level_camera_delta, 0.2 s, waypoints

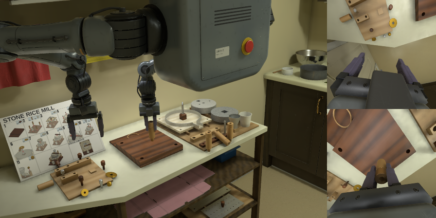R -100 634 1345, 0 100 1, 100 0 3, 29. L -319 505 1041, 0 100 0, 99 0 12, 94. Base. Camera 776, -2 37 93, 100 6 0

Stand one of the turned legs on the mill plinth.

R475501456500493500471 L500500500500500500500 B500500500
